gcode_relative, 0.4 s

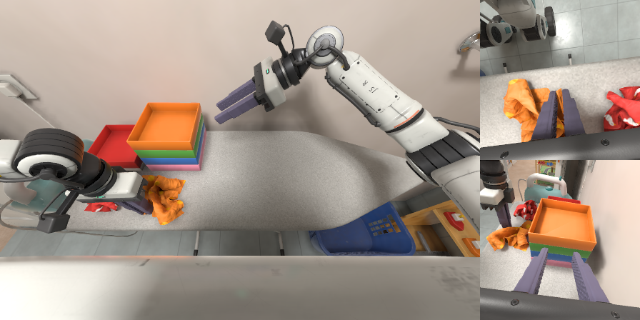R 498 50 1063, 1 82 -58, 100 0 1, 44. L 287 268 893, 0 -5 -100, -2 100 -5, 11. Base. Head 0 55. Camera 141 0 1343, 58 0 -82, 0 -100 0

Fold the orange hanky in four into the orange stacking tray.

T2 G91 G1 X-0.2 Y-0.4 Z7.0 A-0.5 B0.0 C0.0 S2.6
